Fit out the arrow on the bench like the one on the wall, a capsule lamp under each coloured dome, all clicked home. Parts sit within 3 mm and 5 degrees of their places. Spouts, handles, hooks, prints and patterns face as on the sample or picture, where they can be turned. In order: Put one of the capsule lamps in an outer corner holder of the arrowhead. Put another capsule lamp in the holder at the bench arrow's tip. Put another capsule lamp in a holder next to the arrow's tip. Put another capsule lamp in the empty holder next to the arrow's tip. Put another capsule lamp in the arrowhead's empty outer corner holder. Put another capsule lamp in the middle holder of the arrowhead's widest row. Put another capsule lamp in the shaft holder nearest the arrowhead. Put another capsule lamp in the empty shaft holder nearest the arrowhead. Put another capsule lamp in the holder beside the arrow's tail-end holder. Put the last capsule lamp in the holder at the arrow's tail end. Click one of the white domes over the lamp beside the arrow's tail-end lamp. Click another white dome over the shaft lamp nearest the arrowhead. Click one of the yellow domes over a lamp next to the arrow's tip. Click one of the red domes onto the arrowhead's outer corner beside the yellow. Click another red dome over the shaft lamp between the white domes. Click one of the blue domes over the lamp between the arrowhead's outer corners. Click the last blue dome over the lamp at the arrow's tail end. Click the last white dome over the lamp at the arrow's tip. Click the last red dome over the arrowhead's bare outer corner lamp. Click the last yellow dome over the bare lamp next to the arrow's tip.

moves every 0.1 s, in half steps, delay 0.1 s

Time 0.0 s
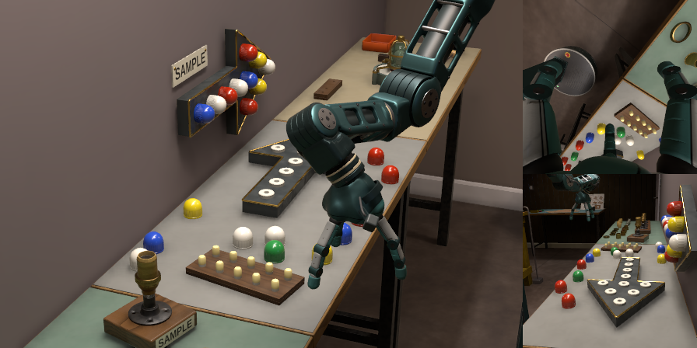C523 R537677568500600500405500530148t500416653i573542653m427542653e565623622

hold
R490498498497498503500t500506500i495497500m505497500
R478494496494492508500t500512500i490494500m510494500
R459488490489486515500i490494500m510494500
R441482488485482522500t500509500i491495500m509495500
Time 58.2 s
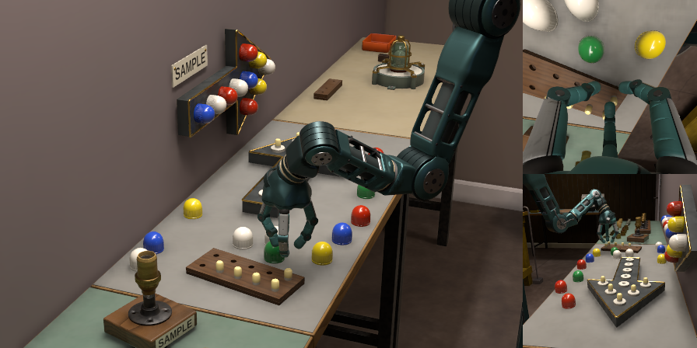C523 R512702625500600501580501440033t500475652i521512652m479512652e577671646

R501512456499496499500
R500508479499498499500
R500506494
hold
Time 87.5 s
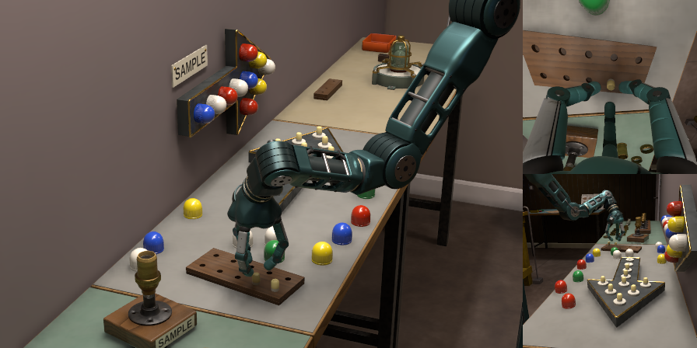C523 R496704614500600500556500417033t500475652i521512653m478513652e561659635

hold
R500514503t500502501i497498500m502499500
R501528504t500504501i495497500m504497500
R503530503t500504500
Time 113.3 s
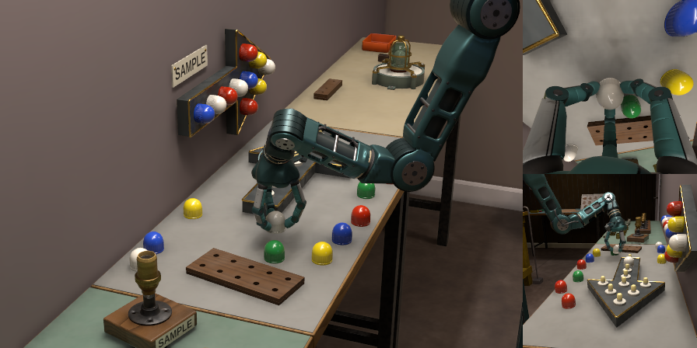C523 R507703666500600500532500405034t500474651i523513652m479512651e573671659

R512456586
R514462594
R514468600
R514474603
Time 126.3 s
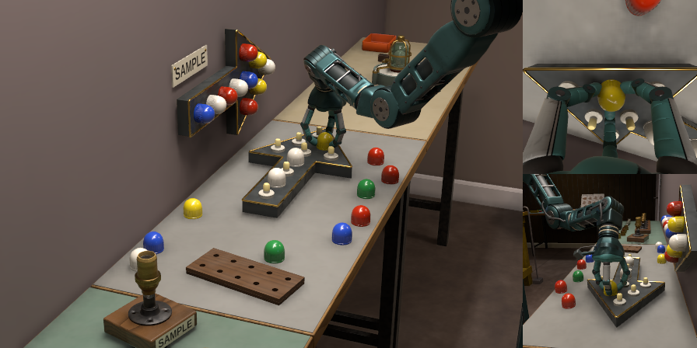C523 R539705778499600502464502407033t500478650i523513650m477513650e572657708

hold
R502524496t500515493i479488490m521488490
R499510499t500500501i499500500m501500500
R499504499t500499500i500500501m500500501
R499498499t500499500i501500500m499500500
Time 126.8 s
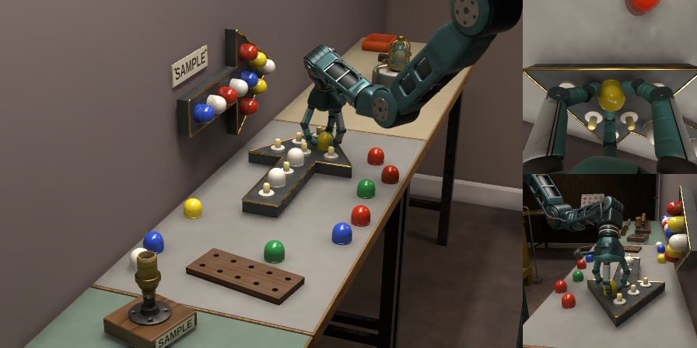C523 R539705778500600500464500407036t500477651i524514651m476514651e572657709

R499488499t500499499m499501500
R501474499t500498499i501500499m498501499
R509462492t500489500i507504500m492505500
R521460481t500487501i509505501
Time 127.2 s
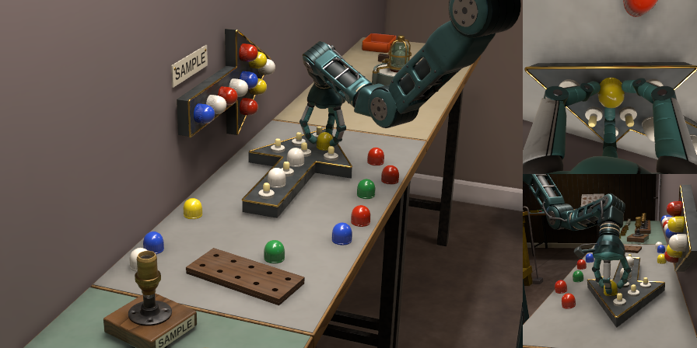C523 R539701777500600500464500407040t500474651i525515651m474515651e572657708

R545472460i507504501m494504501
R567486440t500495501
R581498428i501501501
R585504424
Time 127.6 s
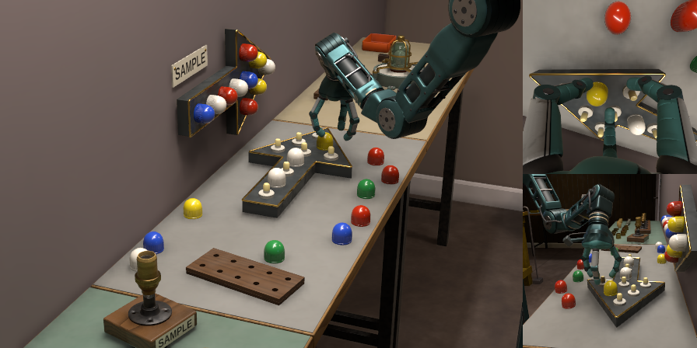C523 R548696770500600501464500407059t500462652i533519652m467519652e577663703

R584510426
R582514427
R576516435
R564516443
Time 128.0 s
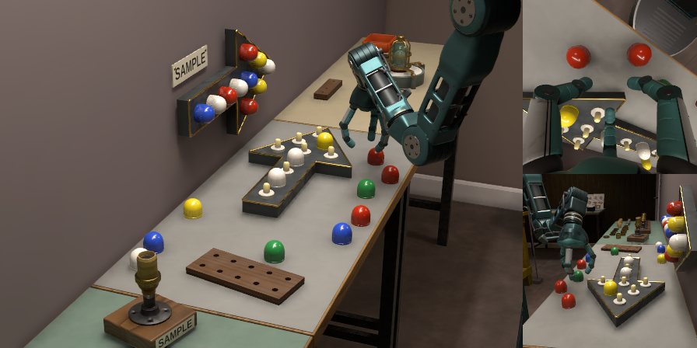C523 R568698752499600501464500407061t500461652i533519653m467519652e593674684

R546518459
R530520473
R515516487
R504508496
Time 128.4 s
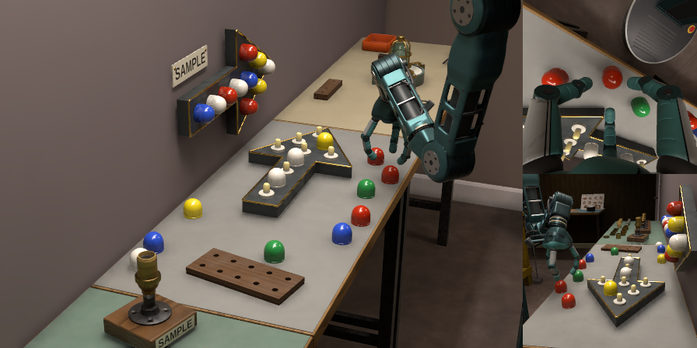C523 R577702744500600500464500407061t500461652i533519653m467519652e598676677

R500504500
hold
hold
hold
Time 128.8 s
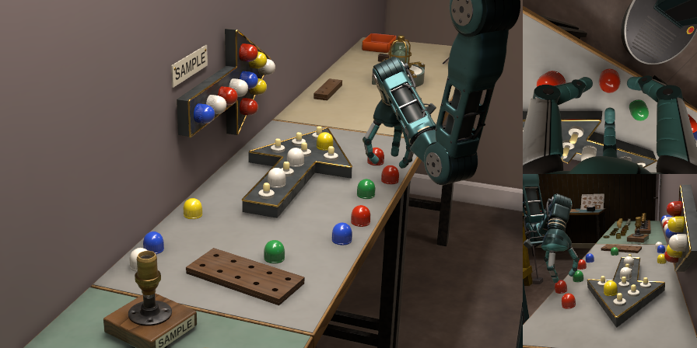C523 R577703743500600500464500407061t500461652i533519653m467519652e598676676

R503516503t500504501i495497500m503498501
R504534504
R504540502t500505500i495497500m504498500
R501538499t500506500i495497500m505497500
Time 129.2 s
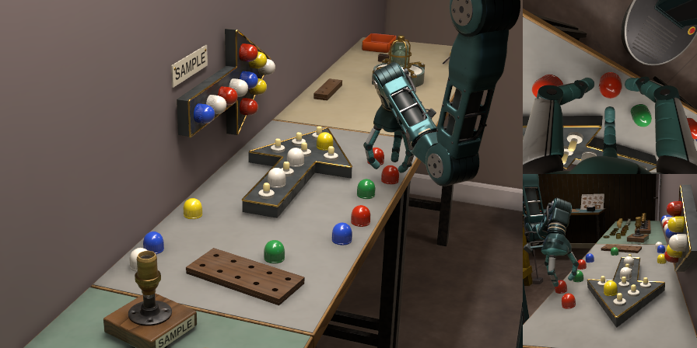C523 R578707744500600500464500407054t500465653i530517653m469518653e599677675

R500530500t500506500i495497500m505497500
R499518501t500506500i495497500
R500508500t500506500i495497500m505497500
Rt500506500i495497500m505497500
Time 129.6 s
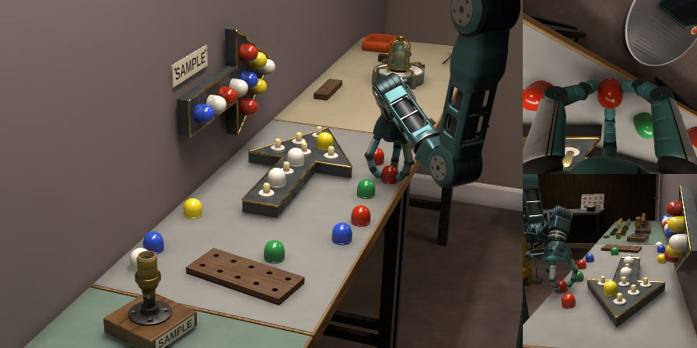C523 R578713744500600500464500407040t500472653i524514653m474515653e600677672

Rt500501500i499499500m501499500
Rt500513495i483490492m516491493
Rt500525487i469482480m531482481
R500500500t500534480i460477469m540477470
R500488500t500532481
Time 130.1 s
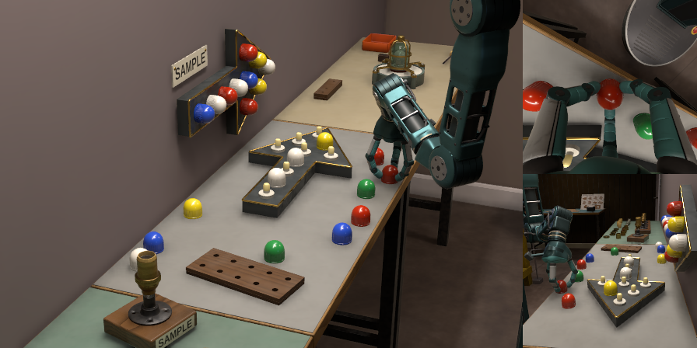C523 R578713744500600500464500407035t500476652i522513652m476514652e601677672

R497476500
R488470505
R475468511t500530483
R458466519
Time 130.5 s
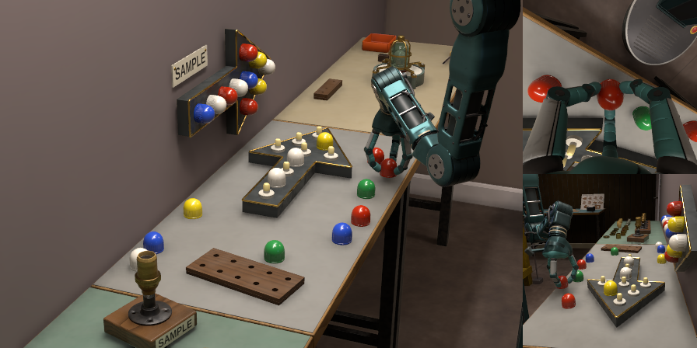C523 R575707745500600500464500407034t500476651i522513652m476514652e598676676

R442464525
R430464530
R423462534
R420464536
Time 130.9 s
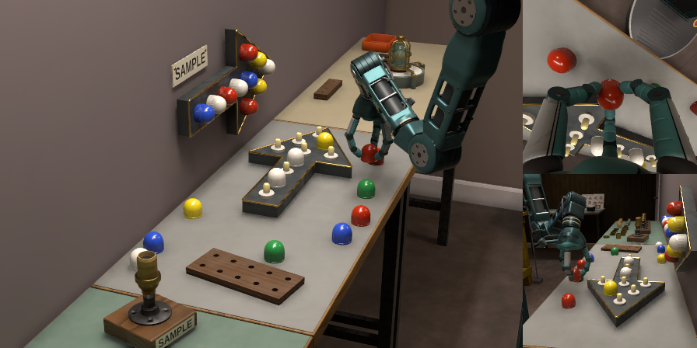C523 R561699751500600500464500407034t500476651i522513652m476514652e588673687

R421468535
R430476530
R440484523
R458496519
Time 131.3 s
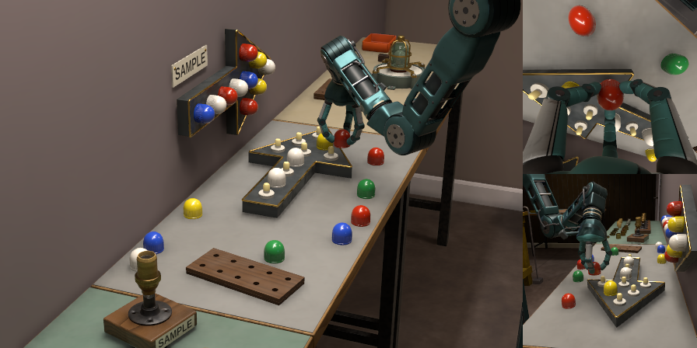C523 R546694758500600500464500407034t500476651i522513652m476514652e577666696

R471504512
R485506508
R497504503i461479470m540478471
R500502500i461479470m540478471
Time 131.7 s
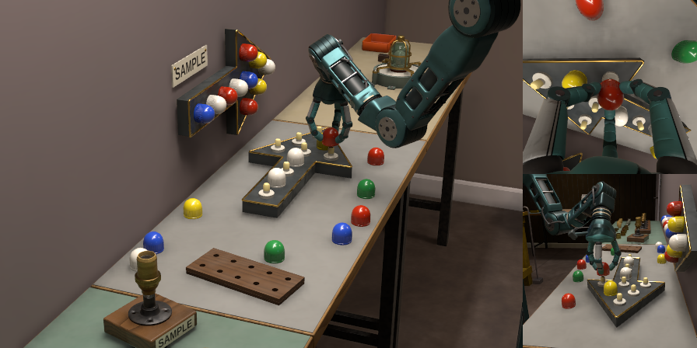C523 R542695760500600500464500407034t500476651i522513652m476514652e575664698

Ri461479470m540478471
Ri461479471m540479471
Ri461479471m540479471
R501502499i461479471m540479471
R504512499i461479470m540479470
R504524499i461479470m540479470
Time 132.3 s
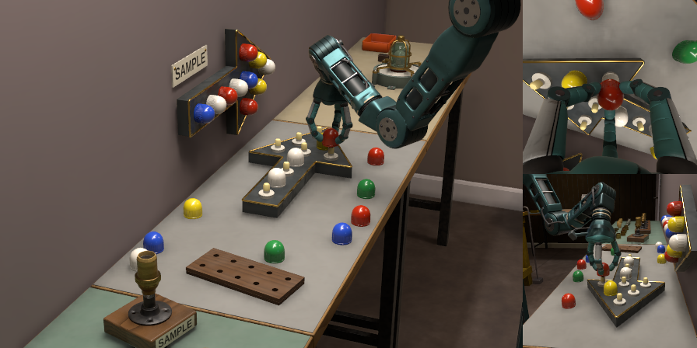C523 R542695760500600500464500407034t500476651i522513652m476514652e575665698

R503530497i461479470m540479470
R501528499i461480471m540479471
R500524500i460480470m540479471
R499520501i460480470m540479471
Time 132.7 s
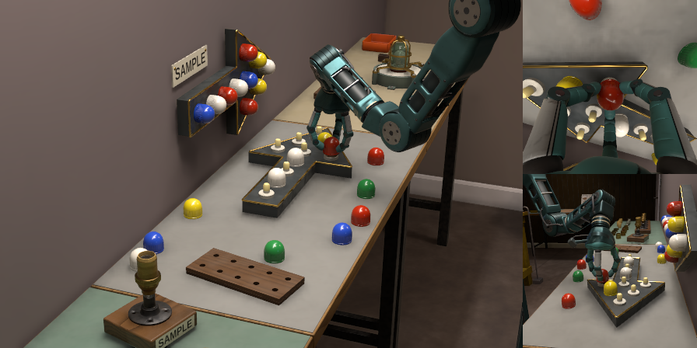C523 R543702759500600500464500407034t500476651i522513652m476514652e577666696

R500520500i460480471m540479471
R501520499i460480471m540479471
R503520497i460480471m540479471
R502526496t500529483i460480470m540479471
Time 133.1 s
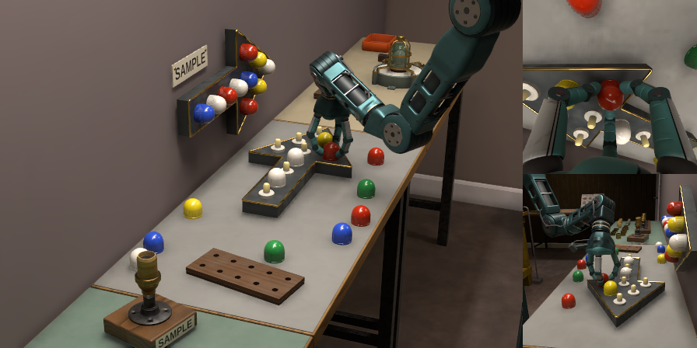C523 R543705759499600501464500407034t500476651i522513652m476514652e578667695

R503534495i460480471m540480472
R505538493t500530483i462478472
R505538493
hold
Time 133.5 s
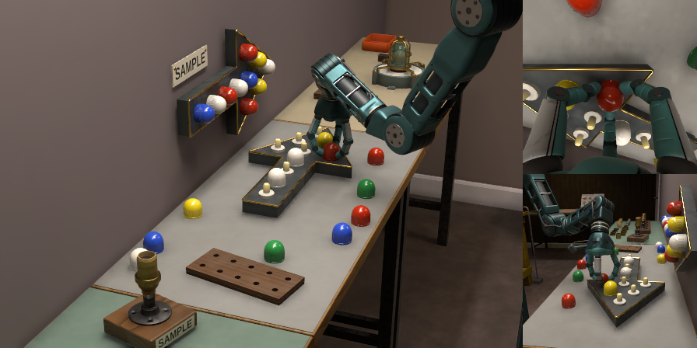C523 R543705759498600502464501407034t500476651i521512651m476514651e578667695

hold
R502524496t500516493i479488490m522487490
R501510499t500499500i499500500m501500500
R500506500i500500501m500500501
R500500500t500499500i501500500m499500500
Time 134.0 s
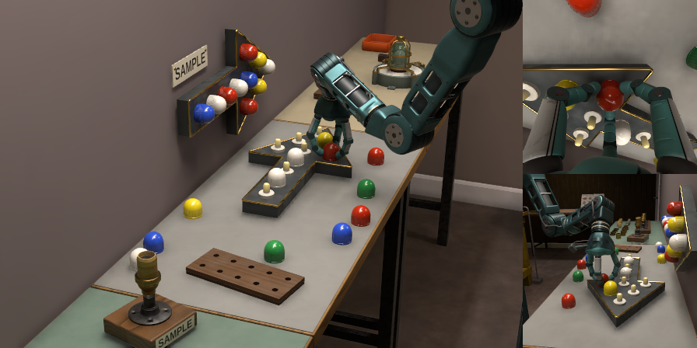C523 R543705759499600501464500407036t500475651i522513651m475514651e578667695

R500488500t500499500m499501500
R501476499500498500500t500498500i501501500m498501500
R502458493500494500500t500490500i508505500m493504500
R503452479500488500500t500489500i510506500m492505500
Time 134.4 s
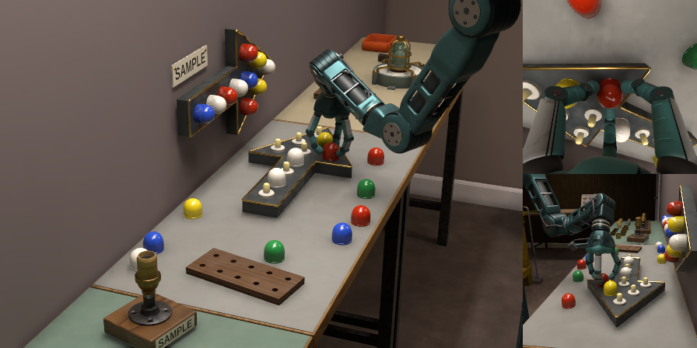C523 R543701759500600500465500406041t500473651i524514652m473516652e577666696

R509460447500482500500t500491501i508505501m494503501
R515476414499478499500t500496501
R518488396499478499500
R518496391500476500500
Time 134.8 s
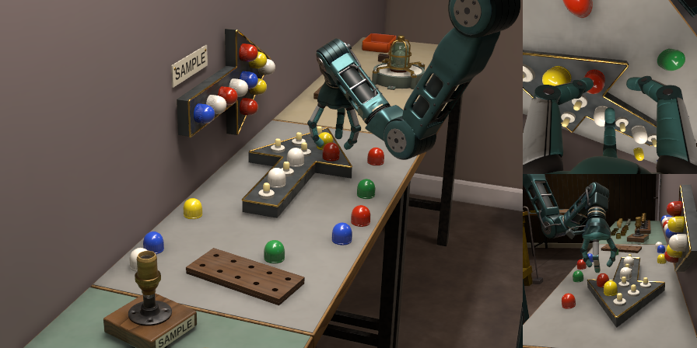C523 R545694746500600500478500402060t500462652i533519653m466520653e582671686

R520504389500474500500
R520508389499476499500
R518512391499476499500
R517514389497474500500
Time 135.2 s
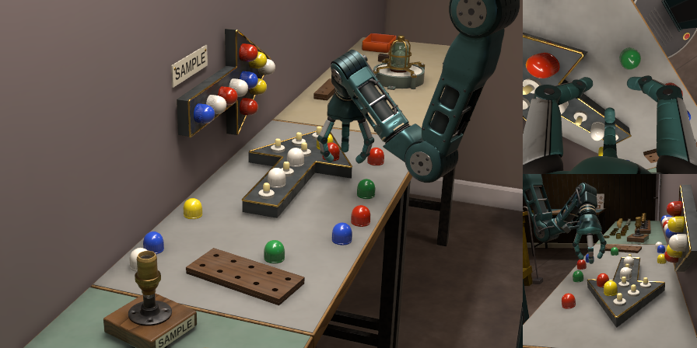C523 R549694722500600501496501400061t500462652i533519653m466520653e593676672

R518516391497476500500
R518518393497476500500
R516522403499478501500
R512522417499480501500
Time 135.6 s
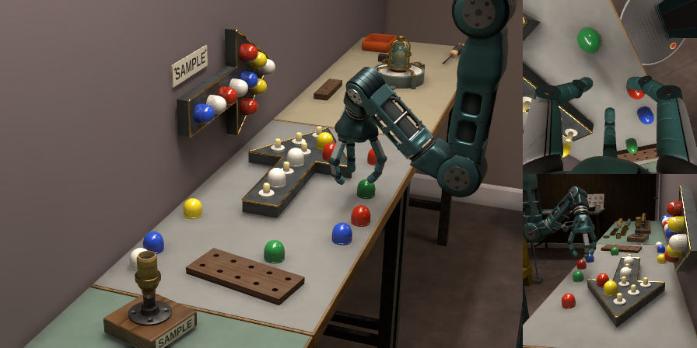C523 R552697702500600501512501401061t500462652i533519653m466520653e604677664

R509522441499486499500
R505522461499490499500
R501516480
R500508494
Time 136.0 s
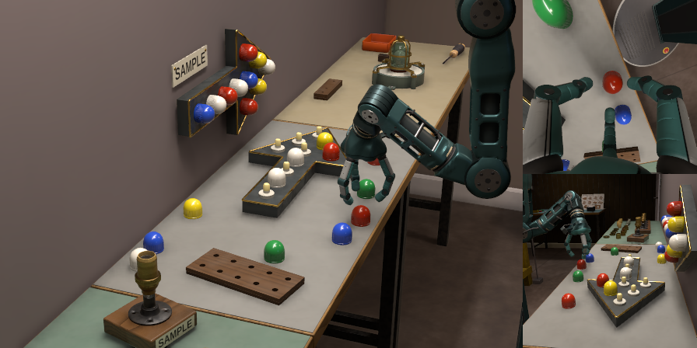C523 R554702687500600501524501403061t500462652i533519653m466520653e616677663

hold
hold
R500500500
hold
R500504500t500503500i497498500m503498500
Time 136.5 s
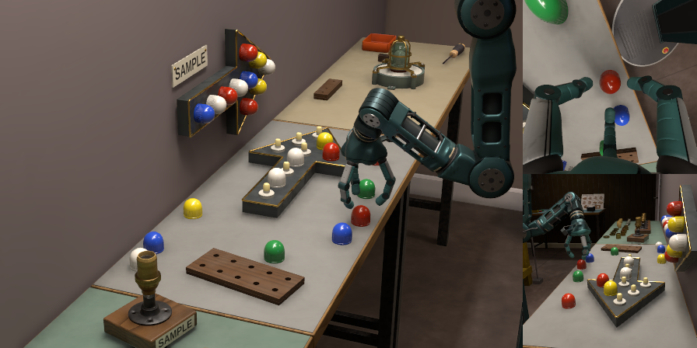C523 R554703687500600500524500403061t500462652i533519653m466520653e616677662

R500516500t500505500i495497500m505497500
R500532500t500505500
R500538500t500505500i495497500m505497500
R500538500t500505500i495497500m505497500
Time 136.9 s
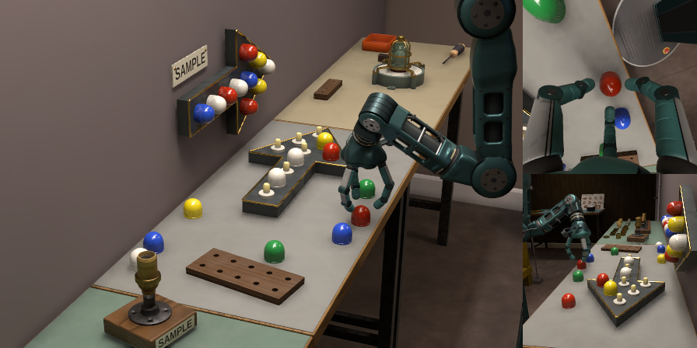C523 R554706687501600500524500403052t500466652i530517653m470517653e617676662

R500528500t500505500i495497500m505497500
R500518500t500505500i495497500m505497500
R500510500t500505500i495497500m505497500
R500504500t500501500i499499500m501499500
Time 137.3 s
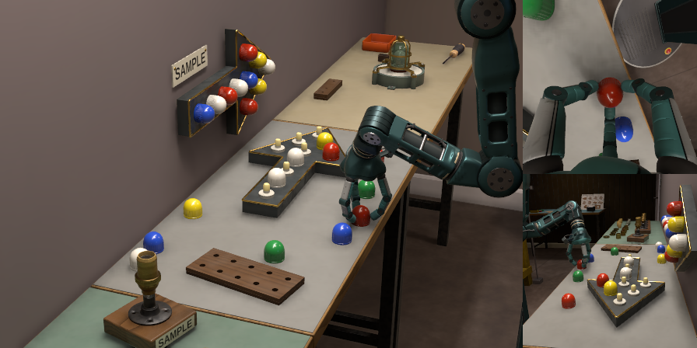C523 R554713687500600500524500403040t500472652i524514653m475514653e620676662

Rt500512495i484491492m516491492
Rt500524488i469482481m531482481
Rt500533481i460477469m540477469
R500500500i461478471m538478471
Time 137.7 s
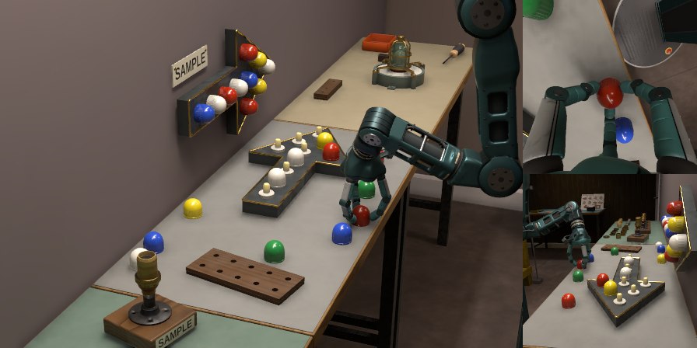C523 R554713687500600500524500403036t500474652i523513652m477513652e620676662

R500488500
R497478503t500526487i467481478m532482479
R485476516t500522490i471483483m527484484
R471480534500502500500
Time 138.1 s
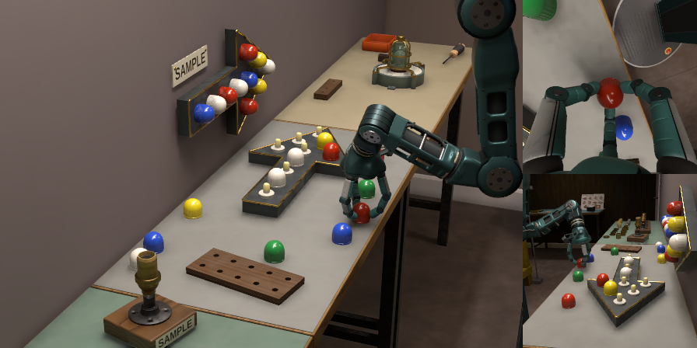C523 R554710688500600500524500403035t500474651i523513652m478513652e617676662

R456478553
R442474564500504500500
R435470574500504500500
R433468578500504500500
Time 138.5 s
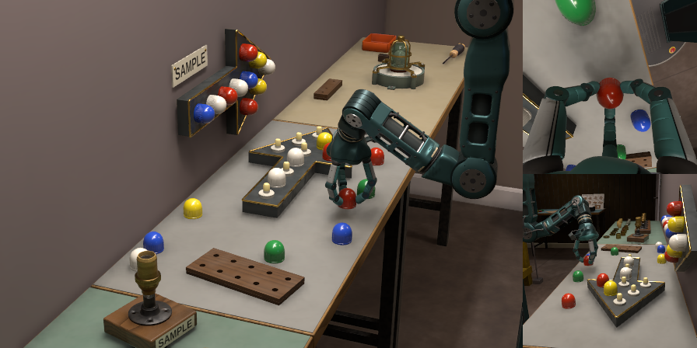C523 R543705699500600500522500402035t500474652i523513652m478513652e600677665

R431468579501504501500t500524488i469482481m529483482
R431470579501504501500
R430470578501504501500t500527486i466480477m533481478
R430472578500504500500t500530484i463478473m536480475
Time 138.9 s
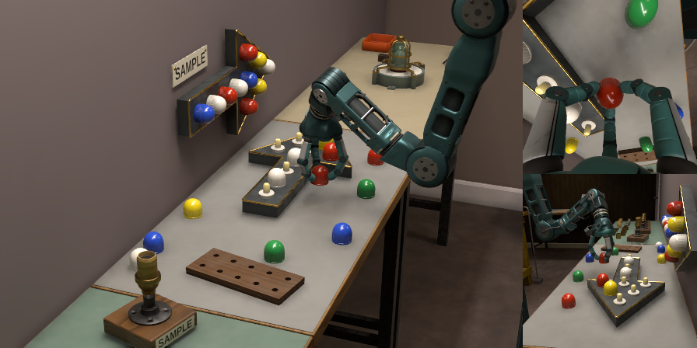C523 R529698717500600500519500402035t500474652i523513652m478513652e581673676

R438478571500504500500t500531483i462477471m537479473
R448484562503504500500i462477471
R460494546t500531482i462477471
R473502530501502501500
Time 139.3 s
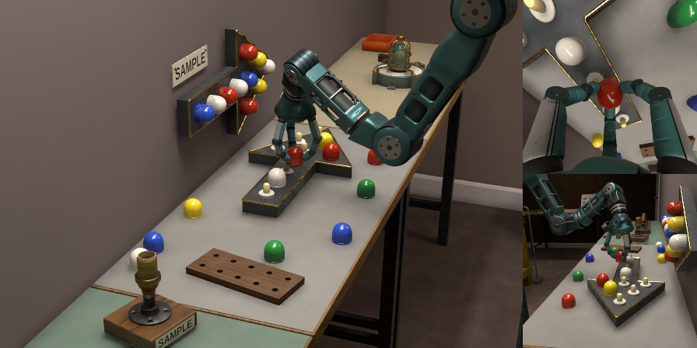C523 R517694730501600499517499401034t500474651i522513652m478513651e570667684

R486504515t500529484i464478474m535480476
R494502505t500526487i466480477m532482479
R500504500i466480477m533482479
Ri466480477
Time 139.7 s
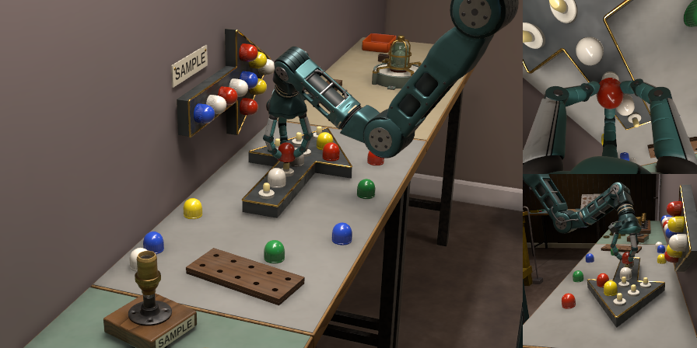C523 R513695735500600500516500401035t500475651i522513652m478513652e567665687

hold
hold
R501510499
R501522499
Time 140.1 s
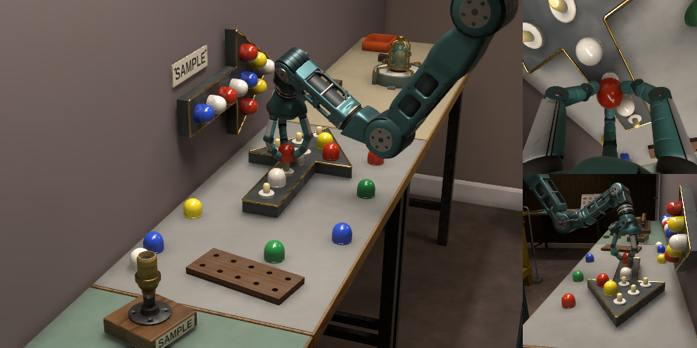C523 R513695735500600500516500401035t500474651i523513652m478513652e568666686

R501528499
R500526500
R500524500
R500520500
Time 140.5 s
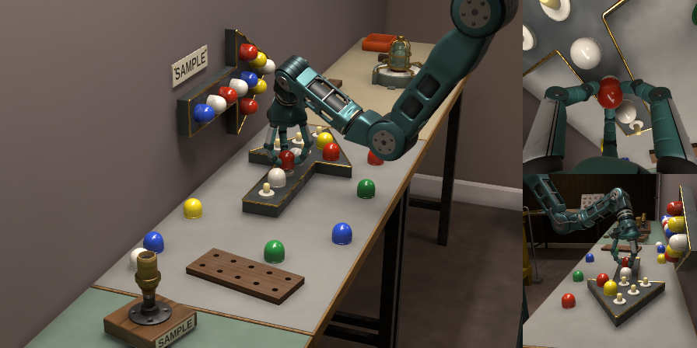C523 R513700735500600500516500401035t500474651i523513652m478513652e569666685

R501520499
R501520499
R501520499
R503526497t500523489i470481481m529484483
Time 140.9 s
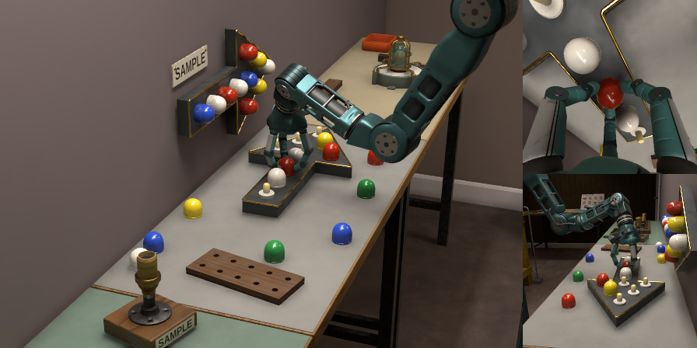C523 R513704734500600500516500401035t500475651i522513652m478513651e570667685

R504534496t500527486i467479477m533482479
R506538495t500530484i463479474m536479474
R506538495t500531483i462478473m538478472
hold
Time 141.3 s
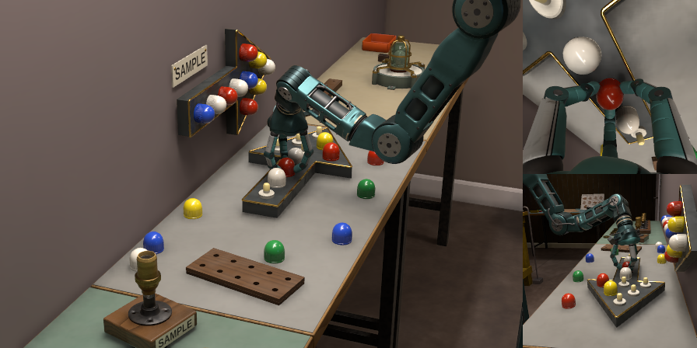C523 R513705734498600502516502401034t500474651i522513651m478513651e571667684

hold
R503522497t500517493i479488489m521488489
R501510499t500500501i499500500m501500500
R500504500t500499500i501500500m499500500
R500496500t500499500m499500500
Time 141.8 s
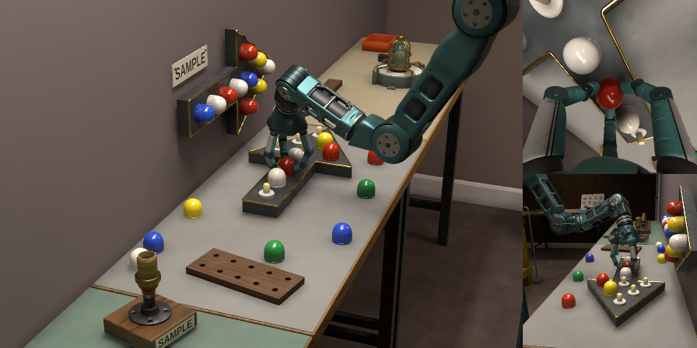C523 R513705734500600501516501401037t500473652i524514651m477513651e570667685

R501486499t500498500i501500500m499500500
R501474499t500498500m499501500
R505458490500496500500t500491500i508504500m491505500
R510450475500492500500t500491500i508505500
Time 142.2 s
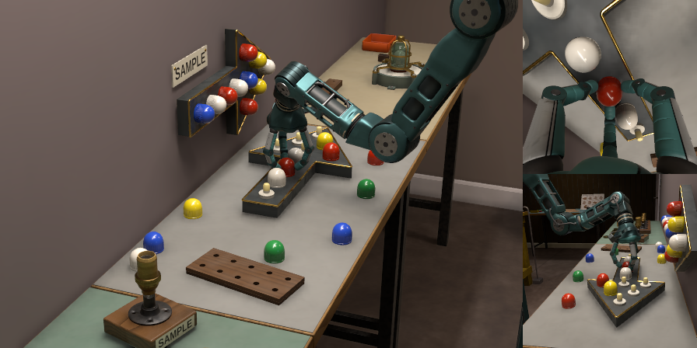C523 R513702734500600500516500401040t500471652i524514651m476514652e569667685

R522456446500488500500i508504501
R533466420500486500500m496502501
R541480405500484500500
R546490398499482499500
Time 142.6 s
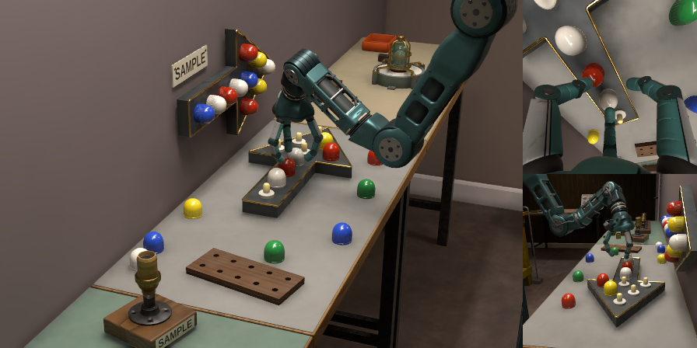C523 R518693724500600501524501403059t500462652i532519652m468519652e572669680

R546502395499482499500
R543508395499482499500
R545514396499482499500
R545518396499482499500
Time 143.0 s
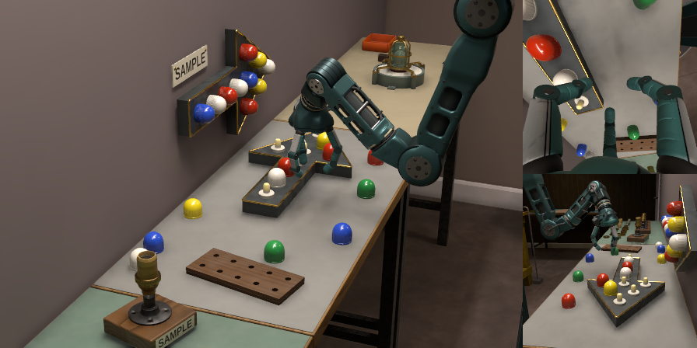C523 R527692701500600501536501407060t500462652i533519652m466519653e584675670

R543522398499484499500
R542524399497484500500
R538526410497484500500
R533528423499486499500
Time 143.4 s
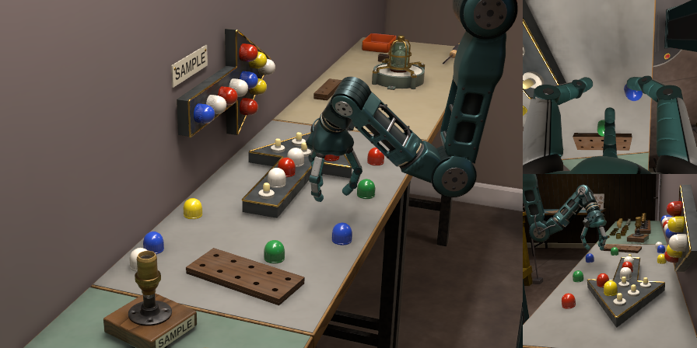C523 R537697677500600501549501413060t500462652i533519652m466519653e602677664

R523526442499490499500
R515524463497492500500
R507516483
R502508496
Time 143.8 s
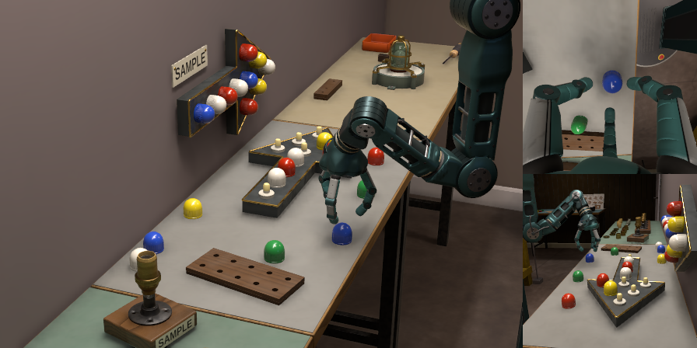C523 R542702666500600500556500417060t500462652i533519652m466519653e608677665

hold
hold
hold
R500516500t500504501i496498500m505497500
